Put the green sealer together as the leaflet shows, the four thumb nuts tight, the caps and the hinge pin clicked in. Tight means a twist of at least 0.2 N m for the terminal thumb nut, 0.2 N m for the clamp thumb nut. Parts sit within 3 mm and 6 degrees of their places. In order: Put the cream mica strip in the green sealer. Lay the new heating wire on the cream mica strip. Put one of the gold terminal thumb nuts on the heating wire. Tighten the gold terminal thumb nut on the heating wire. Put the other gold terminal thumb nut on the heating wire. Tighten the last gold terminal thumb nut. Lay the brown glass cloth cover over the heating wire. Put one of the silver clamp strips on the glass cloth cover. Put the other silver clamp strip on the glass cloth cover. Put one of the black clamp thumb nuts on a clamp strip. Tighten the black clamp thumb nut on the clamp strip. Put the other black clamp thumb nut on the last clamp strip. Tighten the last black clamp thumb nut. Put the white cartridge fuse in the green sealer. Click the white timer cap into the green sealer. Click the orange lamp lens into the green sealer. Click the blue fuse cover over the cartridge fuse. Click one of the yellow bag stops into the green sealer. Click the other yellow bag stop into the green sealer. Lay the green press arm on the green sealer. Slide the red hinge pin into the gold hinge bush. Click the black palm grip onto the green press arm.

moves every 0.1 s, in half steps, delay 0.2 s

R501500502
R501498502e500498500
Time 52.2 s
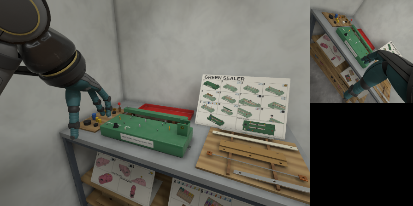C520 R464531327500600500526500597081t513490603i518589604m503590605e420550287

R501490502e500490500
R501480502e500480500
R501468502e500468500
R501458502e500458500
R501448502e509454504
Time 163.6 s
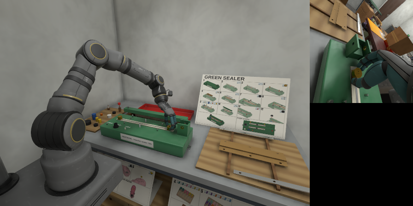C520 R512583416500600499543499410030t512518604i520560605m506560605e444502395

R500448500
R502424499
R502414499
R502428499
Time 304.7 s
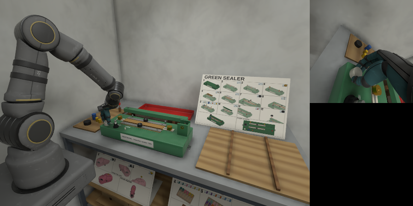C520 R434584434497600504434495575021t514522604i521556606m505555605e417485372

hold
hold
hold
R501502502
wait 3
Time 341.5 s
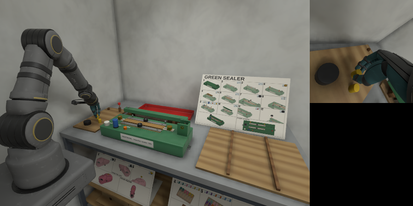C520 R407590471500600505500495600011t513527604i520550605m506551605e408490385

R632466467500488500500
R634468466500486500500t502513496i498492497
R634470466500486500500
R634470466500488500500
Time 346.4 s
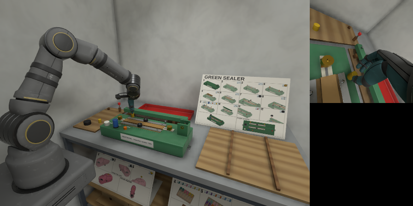C520 R464579456499600505481495598020t513524605i520556605m505556605e423492383

R502500499t500503500i500498500m500497500
R502502499t500505500i500496500m500495500
Ri500496500m500495500
Rt500505500i500495500m500495500
R500502500t499504500i500495500m500496500
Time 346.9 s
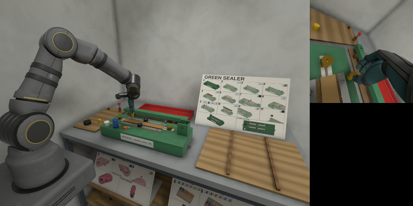C520 R464579456499600505480495598014t513527605i520553605m505552605e423492383

R500504500t499500500i500499500m500499500
R500506500t500505499i499498500m500497499
R502508499t500501500i500498500m500499500
R502512499t500504499i500498499m500498499
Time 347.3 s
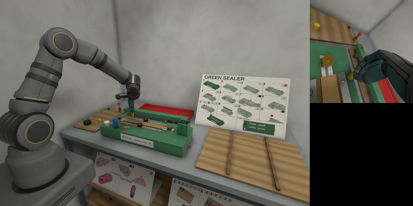C520 R464579456499600505480495598007t513530605i520549605m505549605e424492383

R502516499t501508497i499495498m500496498
R500520500t500499500i500499500m500500501
R501524502t500499501i500502501m500501501
Rt500503499i500499500m500501500
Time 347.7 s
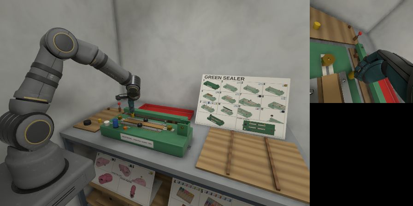C520 R464580455500600506480494598000t513534603i520547604m505545604e424492384

Rt501505499m500501500
R502510503e495506508
R500494504t501505498i499497499m500499500
R500478504t501506498m500498500
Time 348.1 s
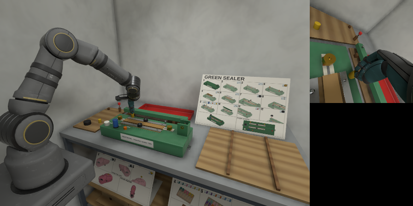C520 R464581455500600506481494598000t513534603i520548605m505545604e424492384

R500464504t501508497
R500466500t499496502i501501501m500503502
R502478499
R502492499m500502501
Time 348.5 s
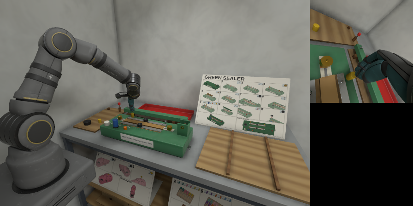C520 R464577456500600505480495598000t514537602i519546605m505544604e423492383

hold
Rt500499500
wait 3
R474504504t500499500i500501500m500501500
R445510510t500494500i500506500m500506500
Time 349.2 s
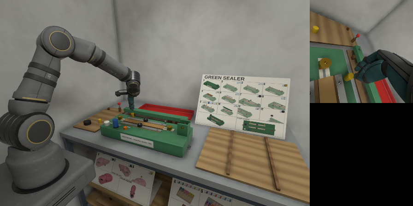C520 R464575456499600505480495598003t512532605i520547606m505547605e422491382

R411516515t500488500i500512500m500512500
R392520519t500488500i500512500m500512500
R383520520
R380522519
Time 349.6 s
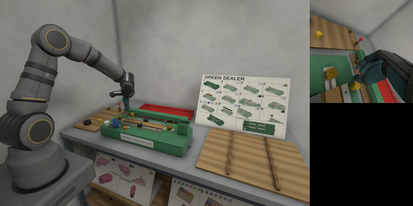C520 R455577457499600505481495598017t512525605i520554606m505555605e420490381

R380520519
R380522519
R380522519
R383522520
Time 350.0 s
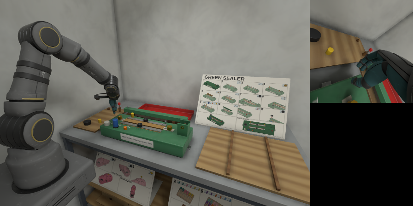C520 R435581461500600505481495598029t512519605i520560606m505560605e414488379

R402522515
R426522512501498502500
R458518507
hold
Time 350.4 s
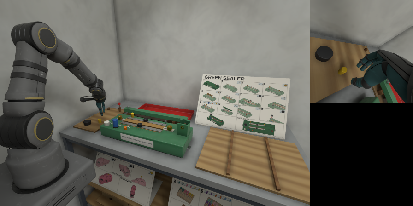C520 R416584464500600505481495598029t512519605i520560606m505560605e410488379

hold
hold
hold
R500520500498500501500
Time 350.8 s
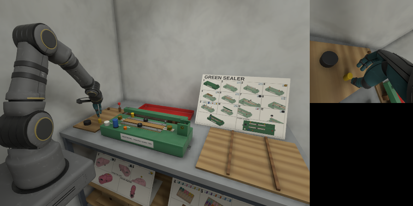C520 R413586465499600506480494598029t512519605i520560606m505560605e409488381

R499540503
R499554503e503520536
R501550502
R502534499
hold
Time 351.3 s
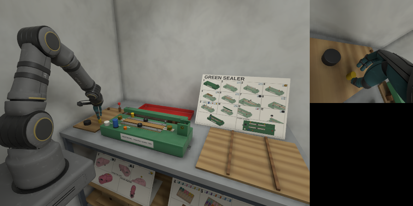C520 R412591465499600505480495598029t512519605i520560606m505560605e410490384

hold
hold
hold
Rt500506500i500494500m500495500
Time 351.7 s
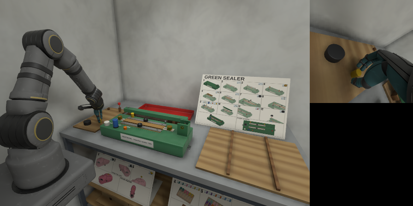C520 R412596465499600505480495598029t512519605i520560606m505560605e410492387

hold
Rt500506500i500494500m500495500
Rt500505500i499494500m500495500
Rt500505500i500494500m500495500
Rt500504500i500494500m500495500
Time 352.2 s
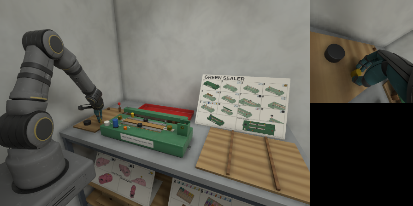C520 R412596465499600505480495598019t512524605i520555606m505556605e410492387

Rt501500500i500499500m500495500
Rt501503499i499496499m500499499
Rt501509497i499494498m500497498
Rt501515495i499492497m500496497
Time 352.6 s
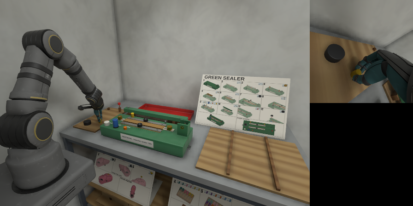C520 R412596465499600505480495598013t512526605i521551606m505551606e410492387

R500482500t501512497i499494498m500496499
R500450500t501511497i498494498m500496499
R503418501
R508394498
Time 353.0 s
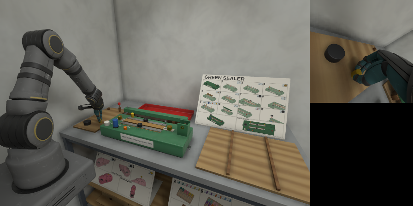C520 R412595465499600505480495598010t512527604i521550606m506551605e410492386

R530396491i499493498m499496498
R563412480t501512496
R596442470t501513495i499492497m500495497
R622470461500498500500t502514495i498492497
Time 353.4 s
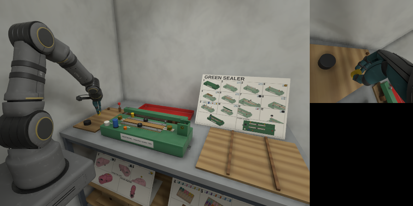C520 R413580465499600505480495598011t512527604i520550606m505551605e408487377

R634492458m500494498
R640502457
R642506456
R642504456500498500500
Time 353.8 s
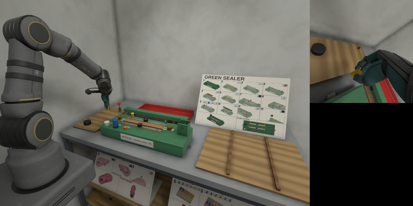C520 R431573459499600505479495598010t512528604i521550606m506551605e412485372

R641504454
R641504454499498498500e546524533
R641506454e550530535
R642506456
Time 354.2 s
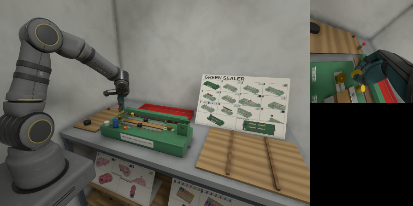C520 R454574452498600505478494597010t512528604i520550606m505550605e418487376

R642504456
R641504454500498500500
R639504455
R639506455
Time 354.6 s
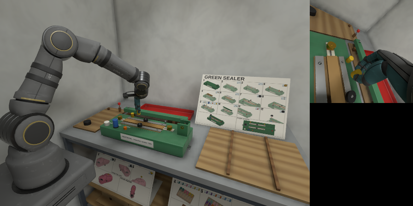C520 R477575444499600505478495597010t512528604i520550606m505550605e427492381

R628508460
R607514465
R574514476
hold
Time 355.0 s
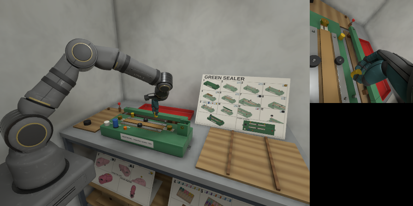C520 R499576437498600505476495597010t512528604i520550606m505550605e441502384

R516504495
hold
hold
hold
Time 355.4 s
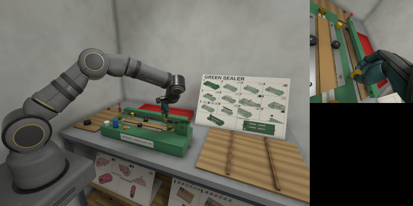C520 R509578434498600505476495597010t512528604i520550606m505550605e448508384

R498502501
R498506501
R498510501500498500500
R500512500
R500512500
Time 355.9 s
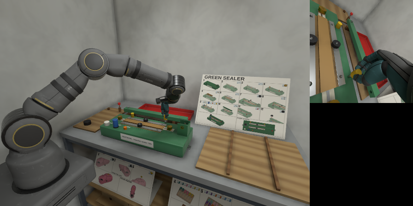C520 R509578434499600505477495597010t512528604i520550606m505550605e448508384

R500510500
R500512500
R500512500
R500514500
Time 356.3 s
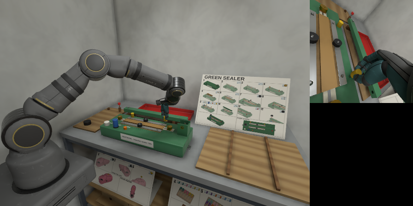C520 R509580434499600505476495597010t513528604i520550606m505550605e448509384

R500512500t501513496m500494497
R500510500
hold
hold
